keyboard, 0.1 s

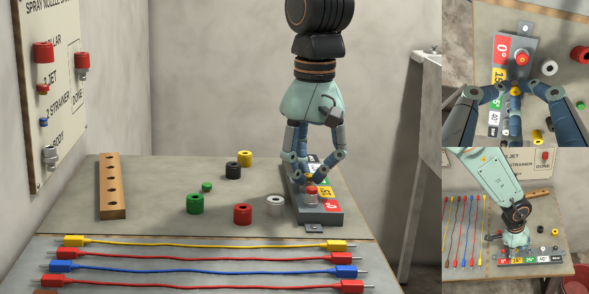R 139 321 806, 0 100 0, -94 0 35, 13, tips 0 -15 146, 13 7 146, -13 7 147. Camera 373, 1 33 94, 100 -2 0

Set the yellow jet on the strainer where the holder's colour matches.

> z5 thumb 0 -2 0 index 3 1 0 middle -3 1 0
